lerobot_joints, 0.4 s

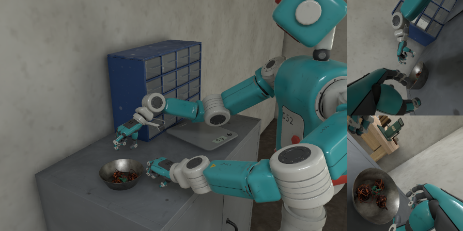R joints 48 25 -16 70 52 -59 -28, 493 -174 75, 27 9 -96, 82 49 28, 22, tips 10 9 72, 10 53 72, 4 29 49, -6 26 43, -14 25 39. L joints 80 32 -102 86 4 -2 71, 425 -26 67, 34 -42 -84, -42 73 -54, 30, tips 10 -11 82, 15 -51 83, 4 -51 83, -7 -27 44, -14 -25 39. Torso joints 416. Camera 513 593 489, -20 -90 -38, -98 22 -2
{"right_j1.pos": 47.7, "right_j2.pos": 25.5, "right_j3.pos": -15.9, "right_j4.pos": 70.0, "right_j5.pos": 51.6, "right_j6.pos": -59.3, "right_j7.pos": -28.4, "right_grip.pos": 35, "right_thumb_x.pos": 10.0, "right_thumb_y.pos": 8.8, "right_thumb_z.pos": 71.8, "right_index_x.pos": 10.3, "right_index_y.pos": 53.3, "right_index_z.pos": 72.3, "right_middle_x.pos": 3.7, "right_middle_y.pos": 28.8, "right_middle_z.pos": 48.9, "right_ring_x.pos": -6.5, "right_ring_y.pos": 26.2, "right_ring_z.pos": 43.1, "right_little_x.pos": -14.0, "right_little_y.pos": 25.3, "right_little_z.pos": 39.2, "left_j1.pos": 79.6, "left_j2.pos": 31.7, "left_j3.pos": -102.0, "left_j4.pos": 86.4, "left_j5.pos": 4.3, "left_j6.pos": -2.1, "left_j7.pos": 70.7, "left_grip.pos": 48, "left_thumb_x.pos": 10.0, "left_thumb_y.pos": -10.8, "left_thumb_z.pos": 82.4, "left_index_x.pos": 15.4, "left_index_y.pos": -51.1, "left_index_z.pos": 82.8, "left_middle_x.pos": 4.2, "left_middle_y.pos": -50.9, "left_middle_z.pos": 83.0, "left_ring_x.pos": -6.6, "left_ring_y.pos": -26.8, "left_ring_z.pos": 43.8, "left_little_x.pos": -13.7, "left_little_y.pos": -25.4, "left_little_z.pos": 39.3, "t1.pos": 416.1}

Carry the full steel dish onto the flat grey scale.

{"right_j1.pos": 48.3, "right_j2.pos": 29.2, "right_j3.pos": -16.2, "right_j4.pos": 66.8, "right_j5.pos": 63.2, "right_j6.pos": -60.8, "right_j7.pos": -51.8, "right_grip.pos": 36, "right_thumb_x.pos": 10.7, "right_thumb_y.pos": 8.8, "right_thumb_z.pos": 71.9, "right_index_x.pos": 10.3, "right_index_y.pos": 53.4, "right_index_z.pos": 72.3, "right_middle_x.pos": 3.8, "right_middle_y.pos": 28.9, "right_middle_z.pos": 48.2, "right_ring_x.pos": -6.5, "right_ring_y.pos": 26.2, "right_ring_z.pos": 43.2, "right_little_x.pos": -13.8, "right_little_y.pos": 25.3, "right_little_z.pos": 39.3, "left_j1.pos": 83.4, "left_j2.pos": 21.6, "left_j3.pos": -106.7, "left_j4.pos": 72.7, "left_j5.pos": 5.1, "left_j6.pos": 2.7, "left_j7.pos": 71.2, "left_grip.pos": 48, "left_thumb_x.pos": 10.1, "left_thumb_y.pos": -10.6, "left_thumb_z.pos": 82.4, "left_index_x.pos": 15.5, "left_index_y.pos": -50.7, "left_index_z.pos": 83.3, "left_middle_x.pos": 4.2, "left_middle_y.pos": -50.8, "left_middle_z.pos": 83.0, "left_ring_x.pos": -6.0, "left_ring_y.pos": -26.8, "left_ring_z.pos": 43.7, "left_little_x.pos": -13.5, "left_little_y.pos": -25.4, "left_little_z.pos": 39.4, "t1.pos": 416.1}
